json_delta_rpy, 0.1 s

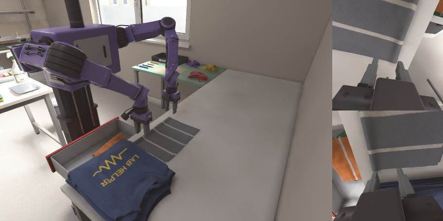R 394 -31 865, 0 0 -100, 100 -7 0, 42. L 416 232 864, -1 0 -100, -100 7 1, 42. Base. Camera 843 -617 1416, -41 76 -50, 88 48 0

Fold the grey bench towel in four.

{"right": {"position": {"x": 10.0, "y": -0.8, "z": 1.0}, "rotation": {"roll": 0.5, "pitch": 0.0, "yaw": 3.2}}, "left": {"position": {"x": -2.9, "y": -5.1, "z": 0.9}, "rotation": {"roll": 0.0, "pitch": 0.0, "yaw": 3.0}}}
